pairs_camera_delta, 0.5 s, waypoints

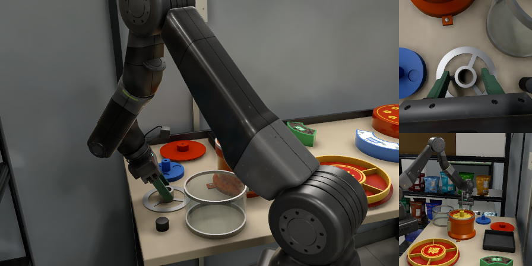R -90 150 1041, 48 76 42, 21 37 -91, 60. Camera 1364, -3 -92 -38

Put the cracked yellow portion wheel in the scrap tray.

position x=+73 y=-170 z=-37 rotation rx=+0.0 ry=+0.0 rz=+0.1 grip=-13
